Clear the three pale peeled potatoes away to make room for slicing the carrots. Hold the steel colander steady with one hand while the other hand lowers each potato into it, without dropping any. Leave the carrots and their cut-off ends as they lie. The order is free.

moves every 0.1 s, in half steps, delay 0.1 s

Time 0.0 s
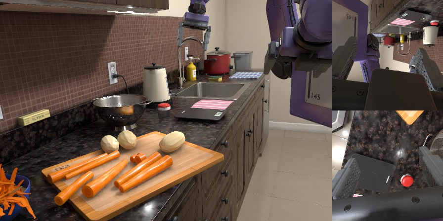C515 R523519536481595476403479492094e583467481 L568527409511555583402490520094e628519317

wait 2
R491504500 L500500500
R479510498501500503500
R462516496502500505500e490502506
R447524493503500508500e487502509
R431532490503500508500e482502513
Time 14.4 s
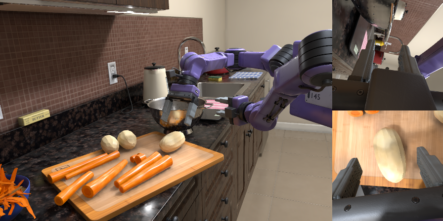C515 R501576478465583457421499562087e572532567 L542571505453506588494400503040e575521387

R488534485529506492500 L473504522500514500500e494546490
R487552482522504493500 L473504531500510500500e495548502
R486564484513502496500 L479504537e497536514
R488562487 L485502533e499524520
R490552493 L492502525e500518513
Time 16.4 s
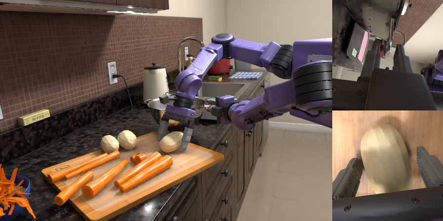C515 R497595473468591473423492563087e558520556 L536572513460506592494400504020e573533388

L500500500500500500496
hold
L500498500500500500496
hold
L502498501500500500497
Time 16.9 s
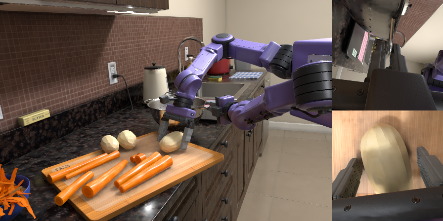C515 R497595473468591473423492563087e558519556 L536572513460506592494400504012e573533388

hold
L500500500500500500497
hold
R500500500500500500496
hold
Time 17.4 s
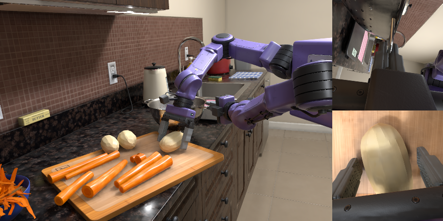C515 R497595473468591473423492563086e558519556 L536572513461506592494400504006e573533388

R500500500500500500496 L500500500
hold
R500500500500500500496
hold
R501500498500500500496
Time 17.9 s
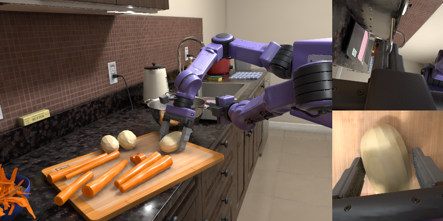C515 R497595473468591473423492563075e558520556 L536572513460506592494400503006e573533388

hold
R500500500500500500496
hold
R500500500500500500496
hold
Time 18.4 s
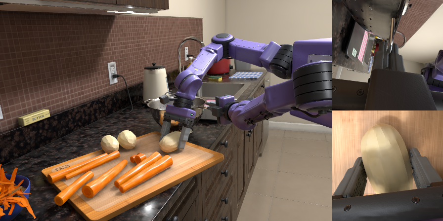C515 R497595473468591473423492563065e558520556 L536572513460506592494400503006e573533388

R500500500500500500496
hold
R500500500500500500496
R500500500502500501505
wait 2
R500498500500500500500
R500486500
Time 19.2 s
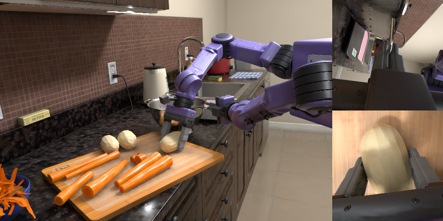C515 R497595473468591473423491563065e558519556 L536572513460506592494400503006e573533389

R499468502499502502500
R498438508498506504500
R500412518500510504500
R500390531501514507500
R498380544502518510500
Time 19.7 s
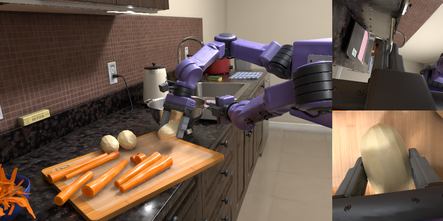C515 R497580476464590474427489567065e563519560 L536572513461506592494400503006e573533388

R497376555499522511500
R495378563499522511500
R495384572501522512500
R497392581501522512500
R498406593501522512500
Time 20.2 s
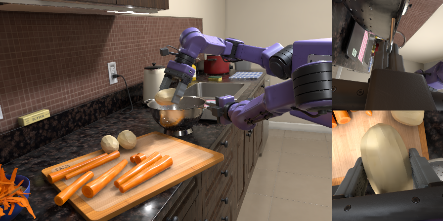C515 R496554491452586481440484578065e572527566 L536572513461506592494400504006e573533388

R497424606502522510500
R498456618502524510500e537568516
R498488623502524510500e548576516
R498532618502524510500e561588513
R497562606501522512500e567594505
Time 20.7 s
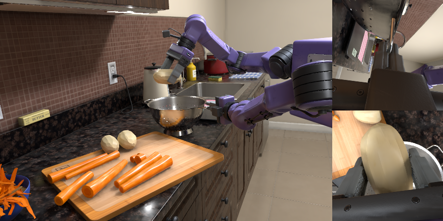C515 R495546517443581490456480587065e581544570 L536572513460506592494400504006e573533388

R499578582502520510500e565586500
R500572558501518507500
R500548531
R500522513501506503500
hold
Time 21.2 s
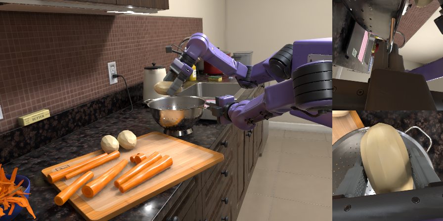C515 R495559529438578497467478592065e591557569 L536572513460506592494400504006e573533388

hold
hold
R507508508500508500500
R511520519500518500500
R515536528500530500500
R517548533500534500500
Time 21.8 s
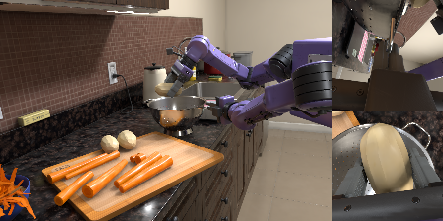C515 R496562531437578502474477594065e594559569 L536572513460506592494400504006e573533388

R517562529500530500500
R514576521500522500500
R508588511500512500500
R505592503
R503582499
